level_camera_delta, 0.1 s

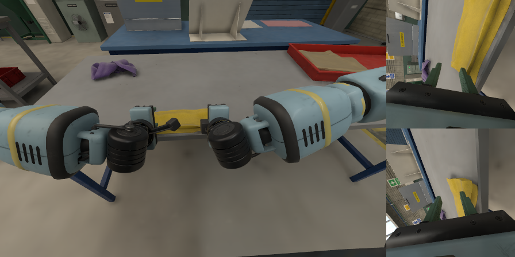R 60 319 342, -6 46 89, 3 89 -46, 44. L -132 318 335, -3 46 89, 2 89 -46, 44. Base. Head -3 48. Camera 375, 0 74 67, 100 0 0

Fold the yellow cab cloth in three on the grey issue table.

R499513506500500500500 L500513507500500500500
